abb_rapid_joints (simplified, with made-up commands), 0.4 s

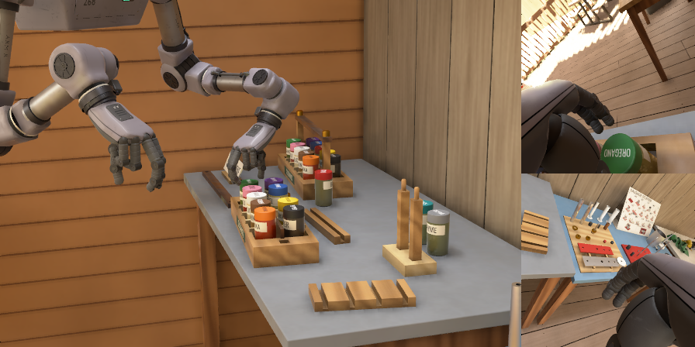R joints -12 12 135 8 -85 9, 385 -300 269, 0 0 -100, 100 0 0, 63, tips 14 8 124, 24 85 125, 5 85 126, -11 40 66, -27 38 59. L joints -21 31 116 65 -96 -95, 231 299 120, 1 0 -100, 35 94 0, 62, tips 14 -8 124, 24 -85 125, 5 -85 125, -11 -40 66, -27 -37 59. Torso joints 654. Base. Camera 1232 -1272 588, -51 83 -24, 86 52 -3
T_ROB_R: MoveAbsJ [-12.3,12.2,135.1,8.1,-85.2,8.8], v10, fine, tool0;
T_ROB_R: g_MoveTo 62.5;
T_ROB_R: Set_thumb [14.5,7.6,124.4];
T_ROB_R: Set_index [24.0,85.1,125.5];
T_ROB_R: Set_middle [5.0,85.3,125.6];
T_ROB_R: Set_ring [-11.3,40.3,65.7];
T_ROB_R: Set_little [-27.1,37.7,59.0];
T_ROB_L: MoveAbsJ [-20.8,30.7,116.1,65.2,-95.9,-95.0], v10, fine, tool0;
T_ROB_L: g_MoveTo 62.3;
T_ROB_L: Set_thumb [14.5,-7.8,124.5];
T_ROB_L: Set_index [24.0,-84.9,125.1];
T_ROB_L: Set_middle [5.0,-85.4,125.3];
T_ROB_L: Set_ring [-11.3,-39.9,65.9];
T_ROB_L: Set_little [-27.0,-37.3,58.9];
Set_torso [654.0];
Set_base [0.0,0.0,0.0];

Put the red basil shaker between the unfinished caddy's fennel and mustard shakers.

T_ROB_R: g_MoveTo 63.2;
T_ROB_R: Set_thumb [14.6,7.7,124.4];
T_ROB_R: Set_index [24.1,85.2,125.5];
T_ROB_R: Set_middle [5.0,85.4,125.6];
T_ROB_R: Set_ring [-11.5,40.5,65.6];
T_ROB_R: Set_little [-27.3,38.1,58.8];
T_ROB_L: MoveAbsJ [-19.0,44.1,114.9,78.3,-91.8,-93.9], v200, fine, tool0;
T_ROB_L: g_MoveTo 62.9;
T_ROB_L: Set_thumb [14.6,-7.9,124.5];
T_ROB_L: Set_index [24.0,-84.2,125.1];
T_ROB_L: Set_middle [5.0,-85.5,125.3];
T_ROB_L: Set_ring [-11.5,-40.1,65.5];
T_ROB_L: Set_little [-27.0,-37.3,59.9];
Set_base [0.2,0.1,0.0];
